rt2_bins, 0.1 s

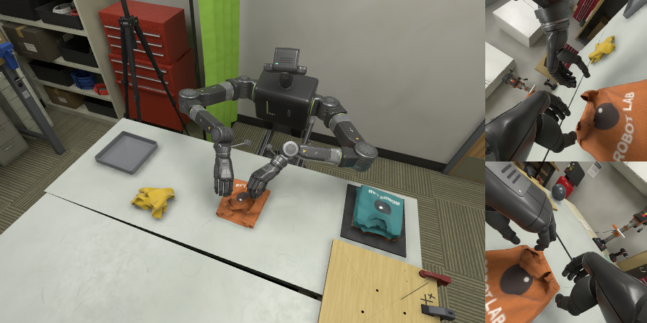R 666 -53 109, 18 -1 -98, 83 54 15, 35, tips 15 22 124, 21 72 125, 4 72 125, -13 73 122, -28 75 109. L 631 63 102, 48 0 -88, -71 58 -39, 31, tips 15 -24 125, 21 -70 125, 4 -70 125, -13 -71 122, -28 -73 109. Base. Camera 1294 264 1026, -63 -25 -73, -39 92 2

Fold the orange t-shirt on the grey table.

0 129 129 125 128 128 128 159 128 128 128 128 128 128 128 128 128 128 128 128 128 128 128 128 127 125 126 126 129 172 128 128 128 128 128 128 128 128 128 128 128 128 128 128 128 128 128 128
